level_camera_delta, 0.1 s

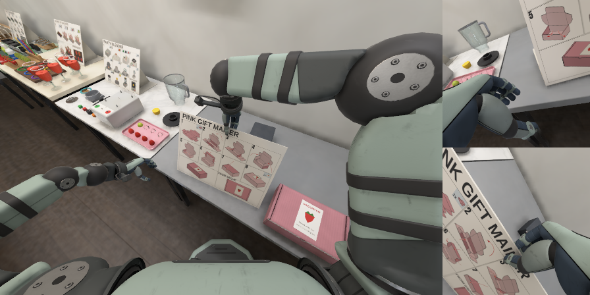R 23 390 378, -9 95 -30, 29 32 90, 0, tips 12 33 104, 17 43 105, 3 42 103, -10 40 102. L -302 570 306, 42 91 -3, -9 1 -100, 52, tips 13 -7 104, 18 -72 105, 3 -72 105, -11 -73 102. Base. Head 0 52. Camera 1451, 0 79 61, 100 0 0

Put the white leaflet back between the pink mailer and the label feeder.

R511509515500500500500t501524489i499483492m501497498r501496498 L500500500500500500501t500501500i500500501m500500500r500501500 B500500500
